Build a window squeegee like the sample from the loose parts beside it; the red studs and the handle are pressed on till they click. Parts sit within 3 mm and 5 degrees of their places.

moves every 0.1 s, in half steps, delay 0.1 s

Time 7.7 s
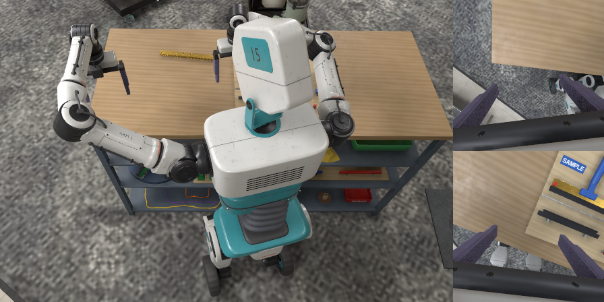C557 R516753500500600500597500523128e583711495 L403743470500600500597500523128e408681391

B500500419
B500500421
B500500423
B500500425
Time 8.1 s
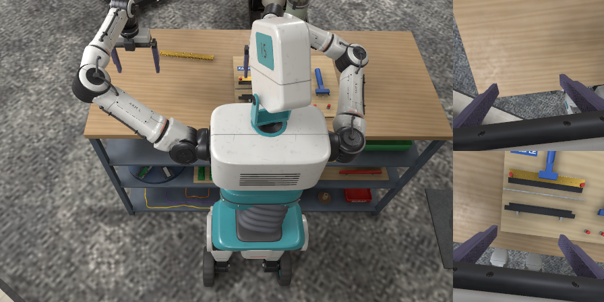C557 R543753501500600500600500498128e608711480 L427743500500600500600500499128e412681423

B500500428
B500500432
B500500436
B500500439
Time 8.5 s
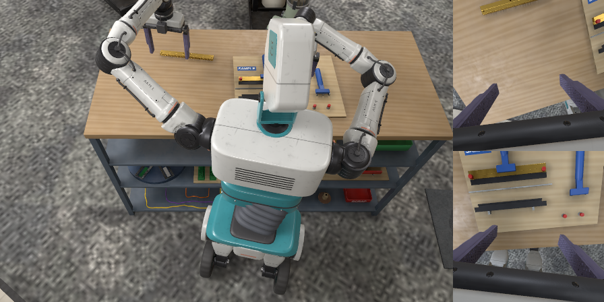C557 R567753496500600500597500477128e625711461 L453743521500600500597500477128e423681449

B500500443
B500500448
L499500499 B500500453
B500500458
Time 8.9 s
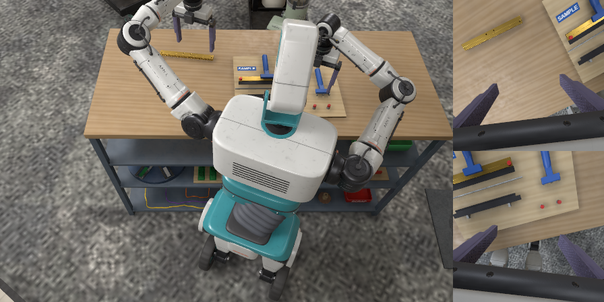C557 R585753489500600500592500460128e636711444 L476743533500600500592500460128e435681468

R499500501 B500500463
B500500468
B500500474
B500500480
